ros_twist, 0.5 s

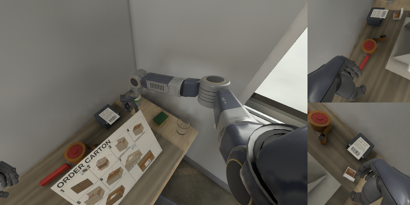R 563 -69 181, -32 -15 -94, 70 64 -33, 44, tips 15 18 124, 22 76 126, 4 77 125, -13 77 121, -27 78 109. L 332 385 289, -38 -9 -92, -92 7 37, 25, tips 15 -27 124, 21 -66 125, 4 -66 125, -13 -67 121, -28 -69 109. Base. Head -20 50. Camera 106 -25 798, 60 -22 -77, -34 -94 0

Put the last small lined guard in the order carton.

right_twist: {linear: {x: 0.015, y: 0.024, z: -0.136}, angular: {x: -0.04, y: 0.09, z: 0.03}}
right_gripper: {position: 0.044}
right_thumb: {thumb_x: 0.000, thumb_y: 0.000, thumb_z: 0.000}
right_index: {index_x: 0.000, index_y: 0.000, index_z: 0.000}
right_middle: {middle_x: 0.000, middle_y: 0.000, middle_z: 0.000}
right_ring: {ring_x: 0.000, ring_y: 0.000, ring_z: 0.000}
right_little: {little_x: 0.000, little_y: 0.000, little_z: 0.000}
left_twist: {linear: {x: 0.000, y: 0.001, z: 0.000}, angular: {x: 0.00, y: 0.00, z: 0.00}}
left_gripper: {position: 0.025}
left_thumb: {thumb_x: 0.000, thumb_y: 0.000, thumb_z: 0.000}
left_index: {index_x: 0.000, index_y: 0.000, index_z: 0.000}
left_middle: {middle_x: 0.000, middle_y: 0.000, middle_z: 0.000}
left_ring: {ring_x: 0.000, ring_y: 0.000, ring_z: 0.000}
left_little: {little_x: 0.000, little_y: 0.000, little_z: 0.000}
cmd_vel: {linear: {x: 0.000, y: 0.000}, angular: {z: 0.000}}
head: {pan: 0.00, tilt: 0.00}
